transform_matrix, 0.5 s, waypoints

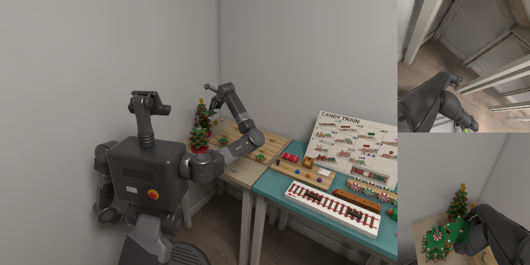R 565 -106 1115, -11 39 -92, 96 27 0, 37, tips 15 10 125, 15 79 125, 7 45 63, -10 41 57, -22 41 51. L 180 0 494, -18 -96 -22, -94 10 33, 96, tips 15 12 123, 21 -106 124, 4 -106 125, -13 -107 122, -28 -104 102. Base. Camera -620 -468 1670, 82 31 -49, 32 -95 -6
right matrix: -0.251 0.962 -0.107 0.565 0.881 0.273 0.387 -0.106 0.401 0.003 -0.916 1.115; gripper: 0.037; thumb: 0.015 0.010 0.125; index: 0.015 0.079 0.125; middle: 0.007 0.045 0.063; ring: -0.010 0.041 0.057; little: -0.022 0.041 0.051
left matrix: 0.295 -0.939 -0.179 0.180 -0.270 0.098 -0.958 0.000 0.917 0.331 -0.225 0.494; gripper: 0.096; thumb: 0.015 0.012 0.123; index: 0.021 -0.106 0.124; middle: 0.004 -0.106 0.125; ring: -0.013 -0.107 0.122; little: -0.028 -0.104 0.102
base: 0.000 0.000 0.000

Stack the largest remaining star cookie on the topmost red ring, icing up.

right matrix: -0.122 0.991 -0.053 0.538 0.906 0.133 0.401 -0.039 0.404 0.001 -0.915 1.117; gripper: 0.022; thumb: 0.016 0.033 0.122; index: 0.017 0.058 0.121; ring: -0.010 0.042 0.057; little: -0.022 0.042 0.051
left matrix: 0.295 -0.938 -0.179 0.180 -0.270 0.098 -0.958 0.001 0.916 0.331 -0.225 0.494
